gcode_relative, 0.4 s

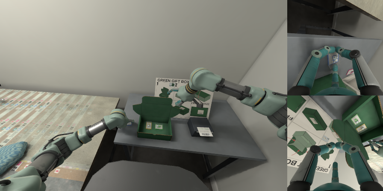R 585 -153 224, 32 19 -93, -27 96 10, 46, tips 0 -8 147, 7 4 147, -66 39 146. L 540 200 18, 46 9 -88, 66 64 41, 38, tips 0 9 147, 7 -4 147, -55 -32 146. Base. Head 6 41. Camera 110 8 681, 74 8 -66, 10 -99 0

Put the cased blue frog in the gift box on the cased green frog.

T1 G91 G1 X0.0 Y0.0 Z0.0 A0.0 B0.0 C0.0 S46.4
T2 G91 G1 X-3.4 Y-8.6 Z41.1 A0.0 B0.1 C-0.5 S23.0
